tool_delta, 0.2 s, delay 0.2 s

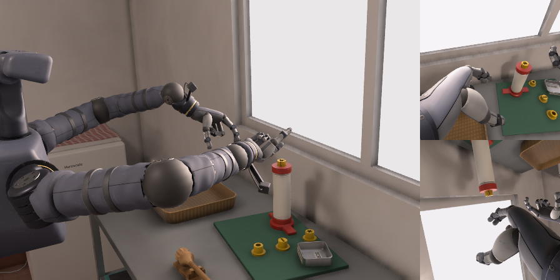R 181 398 1280, 80 -36 48, -19 61 77, 74, tips 15 2 124, 23 91 125, 6 91 125, -10 40 66, -21 39 60. L 19 458 1466, 29 84 -46, -86 2 -51, 87, tips 15 4 124, 24 -98 126, 6 -98 125, -10 -40 66, -22 -39 60. Base. Camera 725, -1 29 96, 100 5 0

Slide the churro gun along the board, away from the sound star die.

R503520501513542541499t500501500i500500500m500501500r500500500l500500500 L503482527501510499501t500500500i500500500m500500500r500500501l500500499 B500500500
